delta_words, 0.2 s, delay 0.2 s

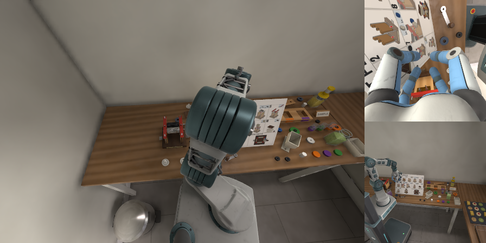R 199 555 371, 4 100 1, -81 4 -58, 37, tips 0 -28 158, 28 0 158, 0 28 157, -28 0 157. Base. Head 10 55. Camera 767, 0 82 57, 100 0 0

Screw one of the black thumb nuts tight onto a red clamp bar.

R right 94 down 37 near 28 cw 4 open 1t500500500i500500500m500500500r501500500
